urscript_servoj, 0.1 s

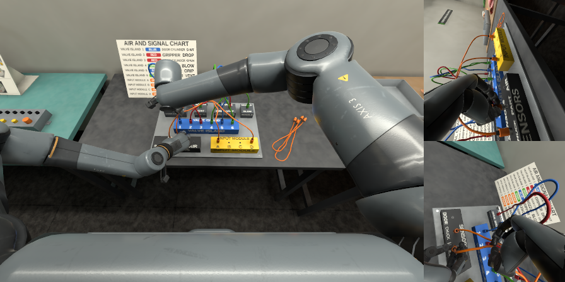R joints 94 16 -99 79 71 -60 54, 579 126 207, -10 -33 -94, 81 52 -27, 0, tips 18 36 108, 24 52 110, 6 45 63, -14 43 56. L joints 62 63 -117 109 -42 -45 80, 513 140 97, 66 24 -71, -44 89 -11, 5, tips 17 -38 123, 24 -58 124, 6 -61 125, -13 -53 121. Torso joints 772. Base. Head 0 57. Camera 121 1 713, 54 0 -84, 0 -100 0
servoj([1.6335, 0.2776, -1.7330, 1.3855, 1.2471, -1.0391, 0.9343]) # right
rq_move(255) # right
set_thumb([0.018, 0.036, 0.108]) # right
set_index([0.024, 0.052, 0.110]) # right
set_middle([0.006, 0.045, 0.063]) # right
set_ring([-0.014, 0.043, 0.056]) # right
servoj([1.0830, 1.0940, -2.0379, 1.8954, -0.7250, -0.7878, 1.3883]) # left
rq_move(242) # left
set_thumb([0.017, -0.038, 0.123]) # left
set_index([0.024, -0.058, 0.124]) # left
set_middle([0.006, -0.061, 0.125]) # left
set_ring([-0.013, -0.053, 0.121]) # left
set_torso([0.772])
set_base([0.000, 0.000, 0.0000])
set_head([-0.0005, 0.9994])

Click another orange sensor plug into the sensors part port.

servoj([1.6211, 0.2675, -1.7413, 1.3730, 1.2329, -1.0283, 0.9392]) # right
set_thumb([0.018, 0.043, 0.105]) # right
set_index([0.023, 0.045, 0.106]) # right
set_middle([0.006, 0.045, 0.064]) # right
set_ring([-0.013, 0.043, 0.056]) # right
servoj([1.0656, 1.0776, -2.0323, 1.8662, -0.7399, -0.7831, 1.4017]) # left
rq_move(255) # left
set_thumb([0.020, -0.061, 0.113]) # left
set_index([0.023, -0.043, 0.118]) # left
set_middle([0.006, -0.050, 0.120]) # left
set_base([0.000, 0.000, -0.0003])
